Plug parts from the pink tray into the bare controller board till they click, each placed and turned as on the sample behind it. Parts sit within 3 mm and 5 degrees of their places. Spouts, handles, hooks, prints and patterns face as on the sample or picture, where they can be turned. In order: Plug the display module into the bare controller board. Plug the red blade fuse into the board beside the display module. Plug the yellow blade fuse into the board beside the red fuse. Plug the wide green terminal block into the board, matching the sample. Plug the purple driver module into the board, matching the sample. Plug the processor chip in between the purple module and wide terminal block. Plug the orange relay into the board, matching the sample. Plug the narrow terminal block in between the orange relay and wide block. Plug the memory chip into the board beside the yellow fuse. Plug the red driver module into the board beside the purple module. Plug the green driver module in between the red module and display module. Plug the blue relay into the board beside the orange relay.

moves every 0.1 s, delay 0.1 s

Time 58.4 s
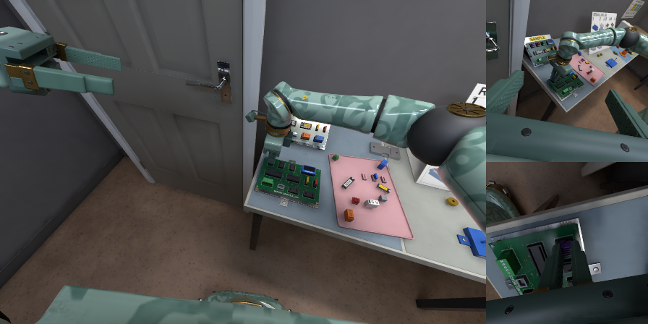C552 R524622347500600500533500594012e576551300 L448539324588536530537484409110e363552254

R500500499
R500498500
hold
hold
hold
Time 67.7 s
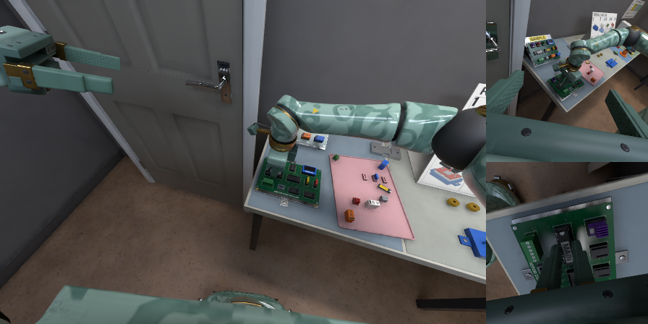C552 R525623335500600500532500595015e584551297 L448539323588536530537484409110e363551254

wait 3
R501500500
R501502499
R501505499
R501508500
R500511500
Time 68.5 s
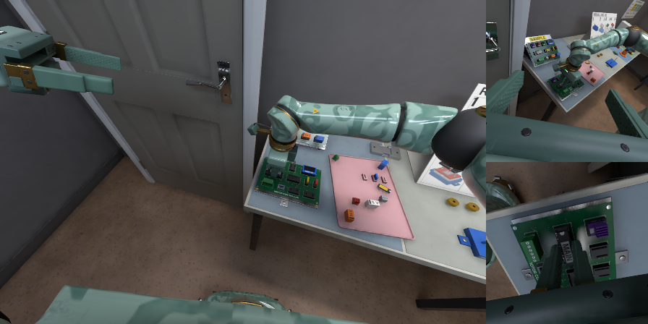C552 R525624335500600500532500595015e584551297 L448539324588536530537484409110e363552254

R500513500
R500514500
hold
hold
R500510500
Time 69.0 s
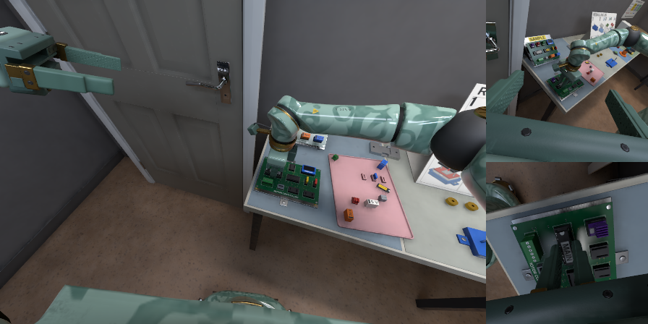C552 R525624335499600501532500595015e584551298 L448539324588536530537484409110e363552255

R500505500
R500503500
R500501500
R500500500
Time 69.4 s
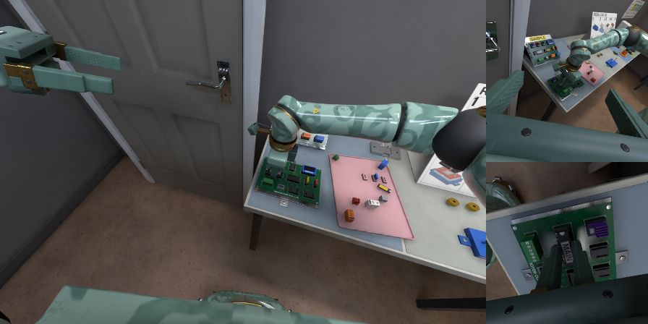C552 R525623335499600500532500595015e584551297 L448539323588536530537484409110e363551254

hold
hold
R500497500
R500495500
R500493500
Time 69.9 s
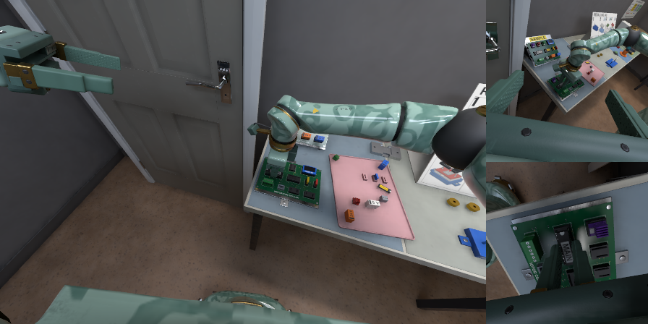C552 R525623334500600500532500595015e584551297 L448539323588536530537484409110e363551254

hold
R500497500
hold
hold
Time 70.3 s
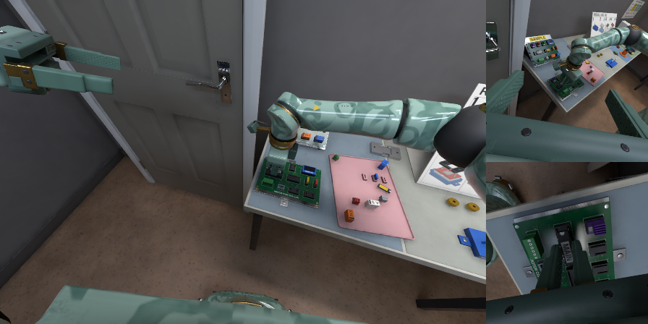C552 R525622335500600500532500595015e584550297 L448539323588536530537484409110e363551254

hold
R500500499498500495500
R501500499497499490500
R500500499498499492500
